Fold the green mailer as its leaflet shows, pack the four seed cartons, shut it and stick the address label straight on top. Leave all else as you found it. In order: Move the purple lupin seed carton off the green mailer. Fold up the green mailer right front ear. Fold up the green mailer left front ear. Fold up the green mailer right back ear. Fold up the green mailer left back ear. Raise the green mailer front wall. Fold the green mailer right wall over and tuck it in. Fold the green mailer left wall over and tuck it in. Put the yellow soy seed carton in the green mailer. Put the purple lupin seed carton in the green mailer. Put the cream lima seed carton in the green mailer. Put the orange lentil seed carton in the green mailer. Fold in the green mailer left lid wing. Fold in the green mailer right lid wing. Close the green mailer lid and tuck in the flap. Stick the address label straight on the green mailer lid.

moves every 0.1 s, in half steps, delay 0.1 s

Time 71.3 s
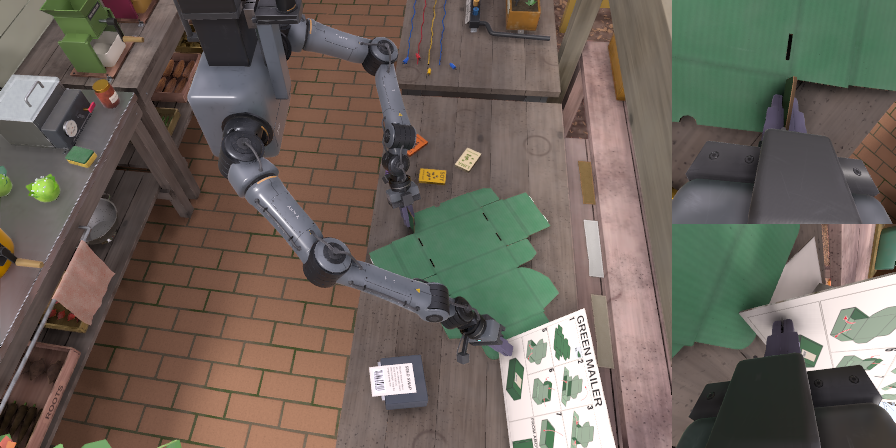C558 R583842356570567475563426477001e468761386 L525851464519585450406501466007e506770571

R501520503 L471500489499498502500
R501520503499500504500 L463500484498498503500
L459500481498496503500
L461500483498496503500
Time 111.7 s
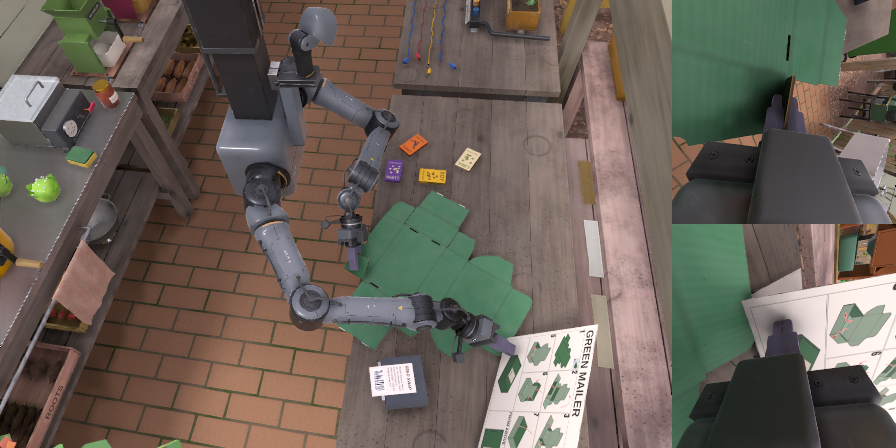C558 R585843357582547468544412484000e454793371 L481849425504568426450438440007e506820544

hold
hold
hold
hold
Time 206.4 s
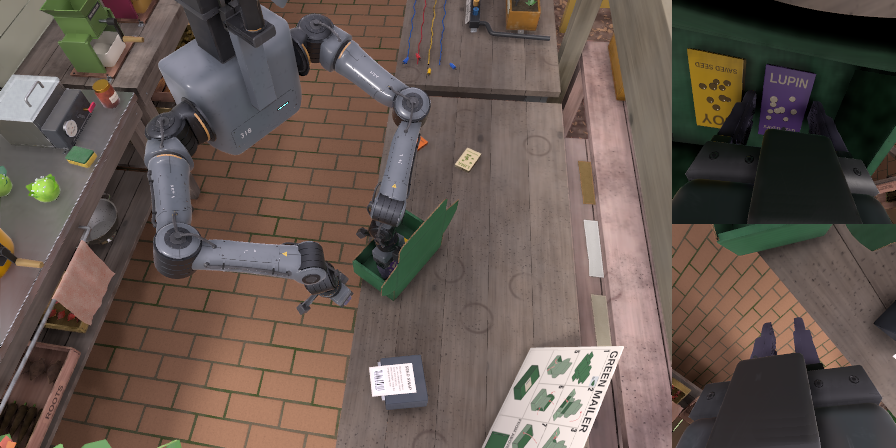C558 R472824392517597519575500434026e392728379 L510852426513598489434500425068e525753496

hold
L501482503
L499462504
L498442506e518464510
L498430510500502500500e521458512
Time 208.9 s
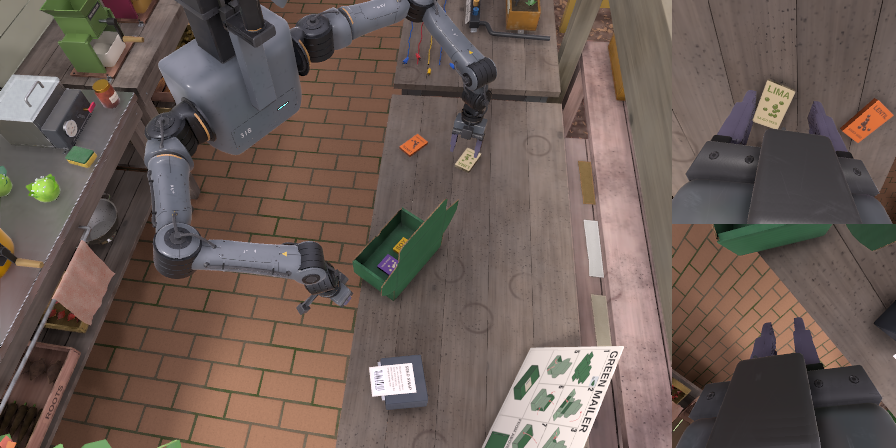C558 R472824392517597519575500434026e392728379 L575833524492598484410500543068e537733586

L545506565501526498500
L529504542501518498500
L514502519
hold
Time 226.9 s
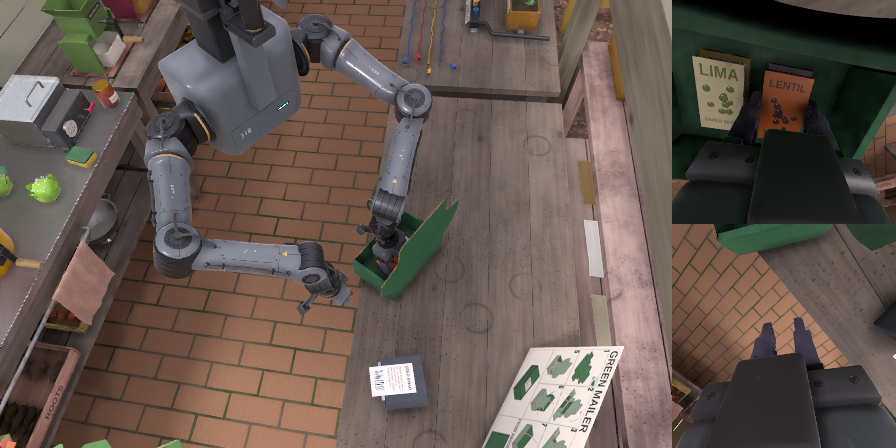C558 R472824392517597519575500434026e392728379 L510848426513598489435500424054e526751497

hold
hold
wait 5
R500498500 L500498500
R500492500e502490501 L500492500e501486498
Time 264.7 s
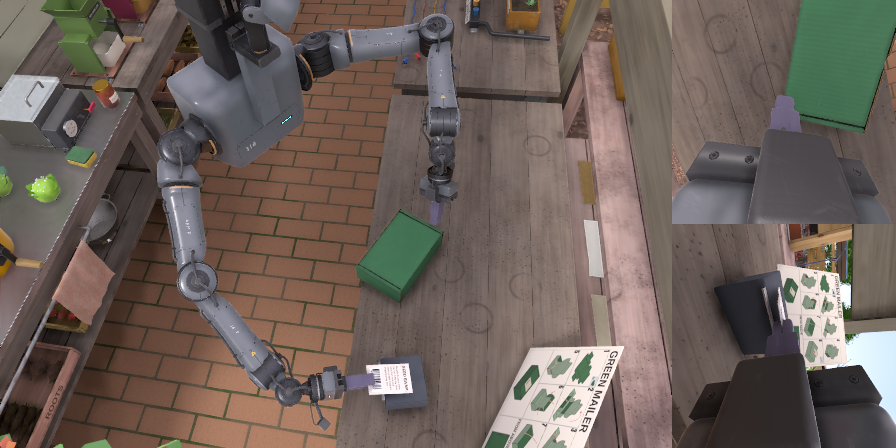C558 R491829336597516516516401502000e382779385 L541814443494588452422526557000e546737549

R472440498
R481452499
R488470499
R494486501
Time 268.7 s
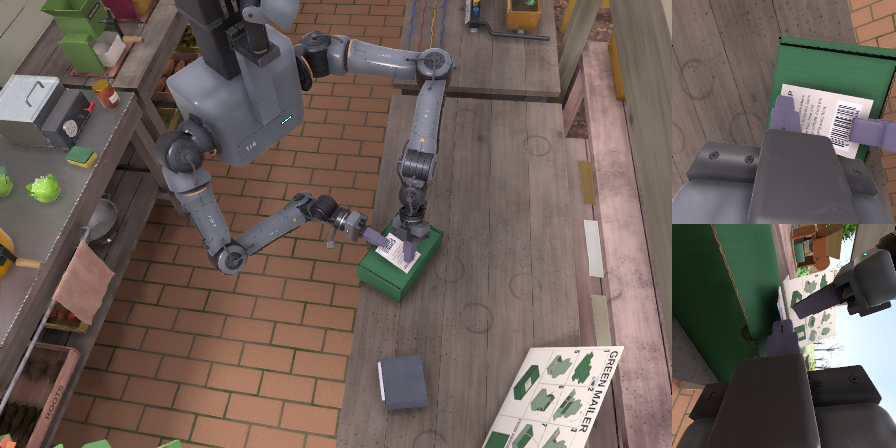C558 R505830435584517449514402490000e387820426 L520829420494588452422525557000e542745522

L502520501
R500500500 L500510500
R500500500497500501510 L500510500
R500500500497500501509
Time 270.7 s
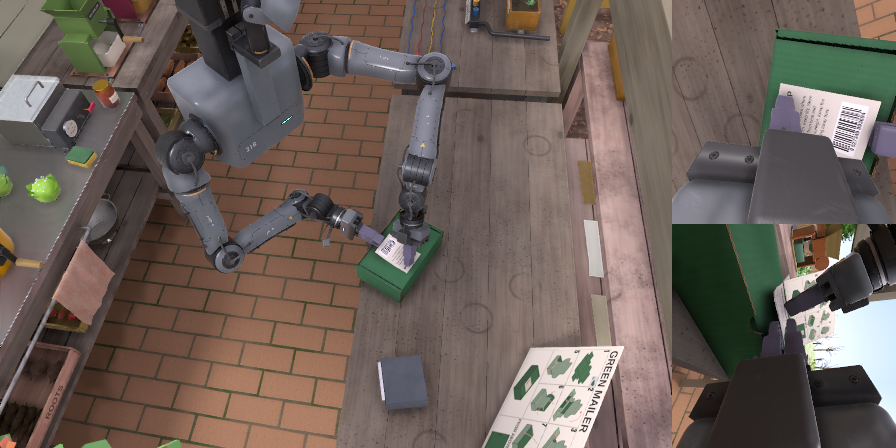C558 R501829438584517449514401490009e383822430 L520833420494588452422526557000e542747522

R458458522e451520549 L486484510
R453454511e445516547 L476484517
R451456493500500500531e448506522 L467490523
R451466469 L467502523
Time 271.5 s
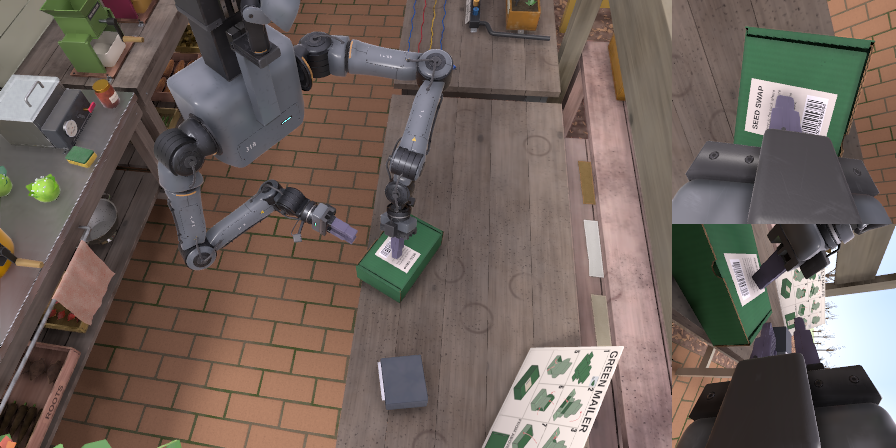C558 R481815432584518449515402490034e361823432 L512832426494588452422526557000e543747525

R463490448 L500508500
R475492463 L499502502
R486496481 L496494502
R495498494e496492488 L487484508e500484500
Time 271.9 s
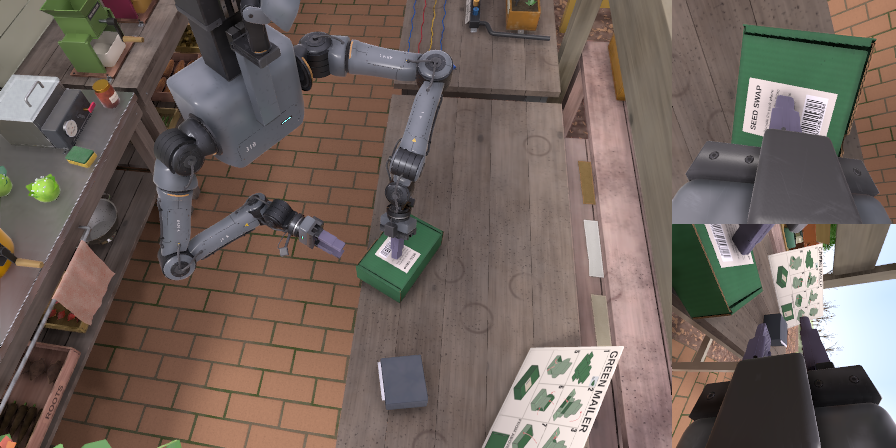C558 R473813421584517449515402490040e350816422 L512833426494588452422526557000e543748525

L477480516
L472488522
L470504523
R499502502 L477516516
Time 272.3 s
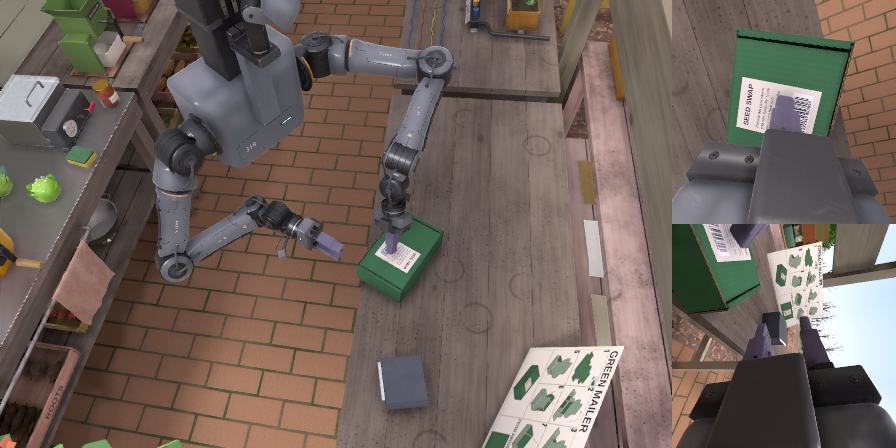C558 R472812420584517449514402490040e350815420 L507830430494588452422526557000e543745526

L489522509
L495518504
L500512500
L500510500
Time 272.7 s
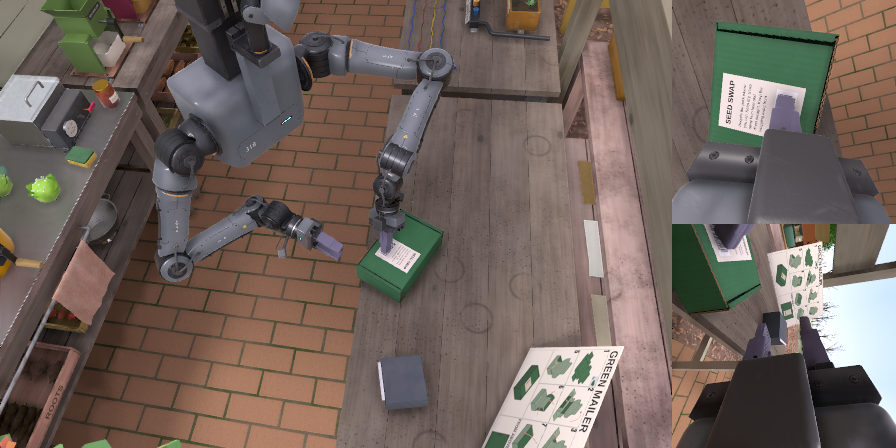C558 R472813420584517449514402490040e350815420 L504833432494588452422526557000e543748527

hold
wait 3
L500498500
L502484501
L508466510
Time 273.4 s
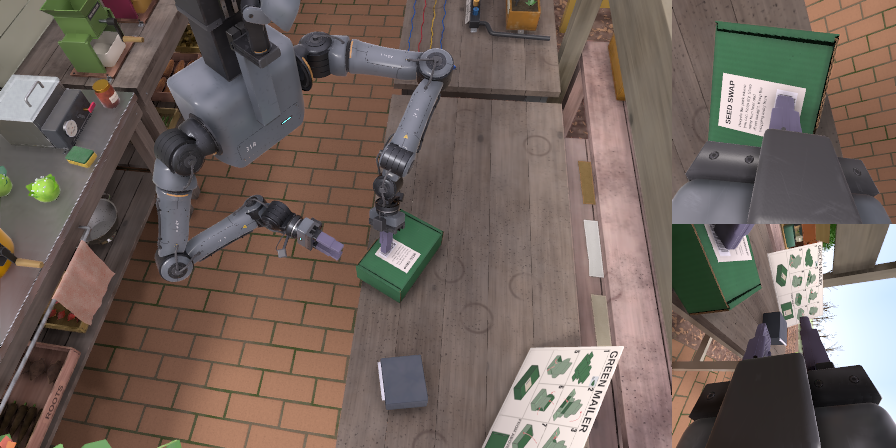C558 R472813420584517449514402490040e350815420 L504833432494588452422526557000e543748527

L517456521500500500540
Re500498500 L528452534e510466546
L536450547
L542452559
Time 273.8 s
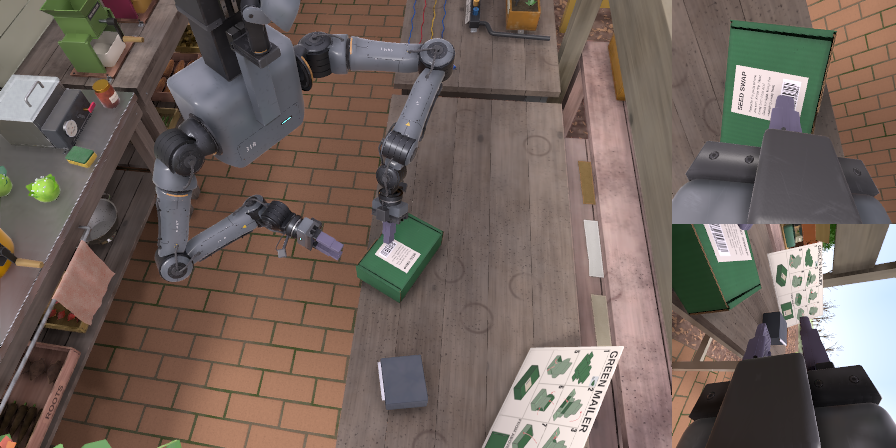C558 R472813420584517449514402490040e350815420 L507824437494588452422526557000e545743533

L546454564
L544456560
L538462553
L529472539
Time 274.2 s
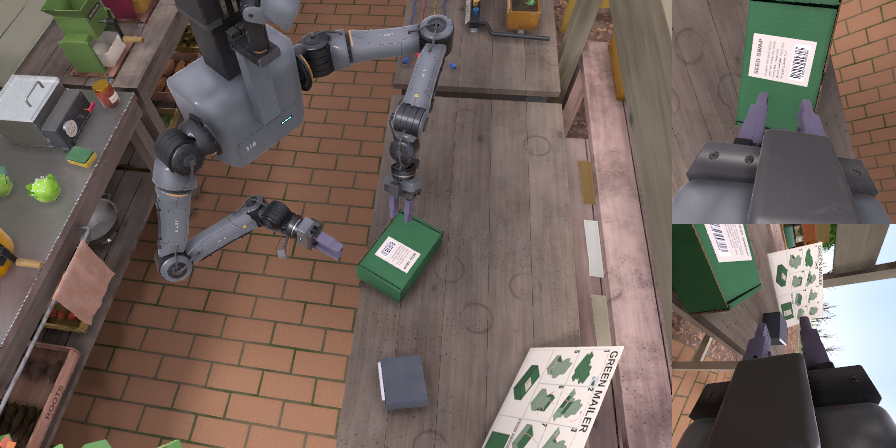C558 R472813420584517449514402490040e350815420 L517814450494588452422526557040e546738552

L519482525
L509492511
hold
hold
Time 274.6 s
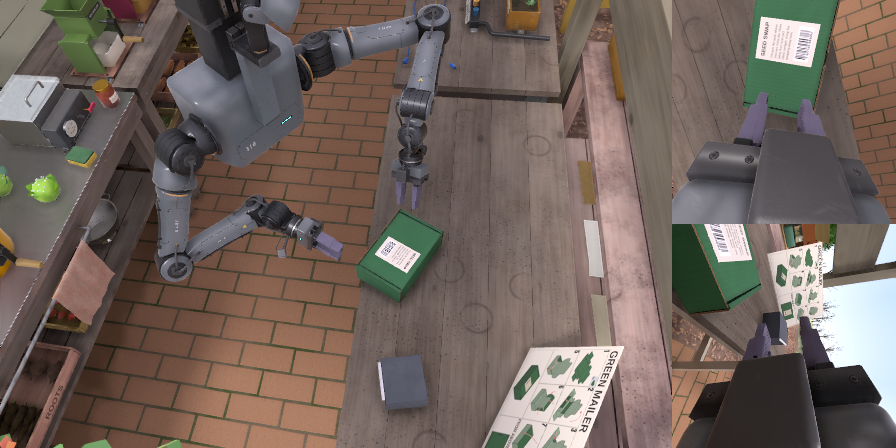C558 R472813420584517449514402490040e350815420 L522809456494588452422525557040e545737560

hold
hold
hold
hold
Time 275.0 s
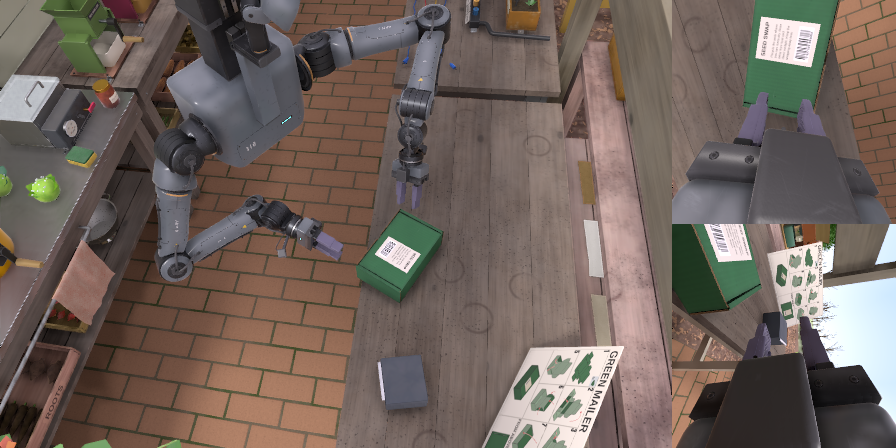C558 R472813420584517449514402490040e350815420 L522809456494588452422525557040e545737560

hold
hold
hold
hold
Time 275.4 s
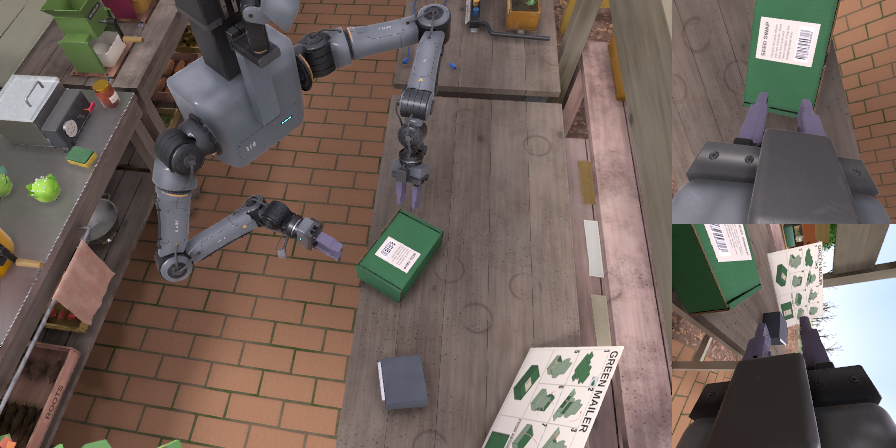C558 R472813420584517449514402490040e350815420 L522809456494588452422525557040e545737560

done
